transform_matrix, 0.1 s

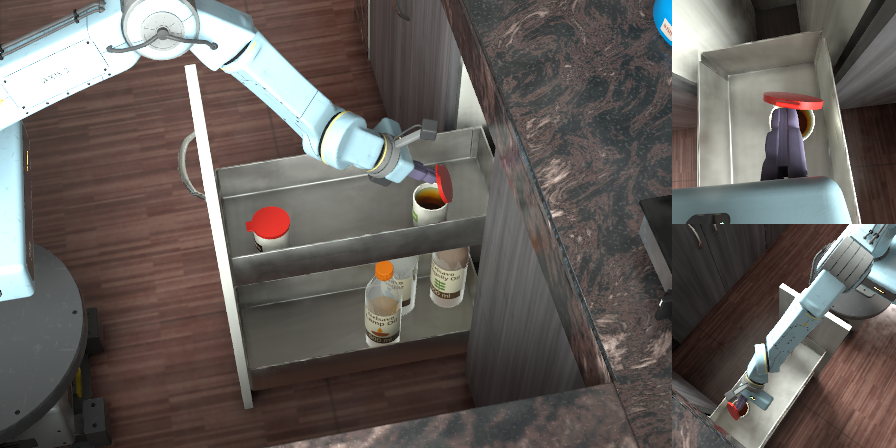R 811 -22 496, 77 -1 -64, 3 -100 5, 0. Camera 482 -1119 1869, 10 60 -80, 98 -19 -2
matrix: 0.640 0.034 0.768 0.811 0.064 -0.998 -0.009 -0.022 0.766 0.054 -0.641 0.496; gripper: 0.000

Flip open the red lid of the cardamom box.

matrix: 0.626 0.033 0.779 0.830 0.061 -0.998 -0.006 -0.028 0.777 0.051 -0.627 0.500
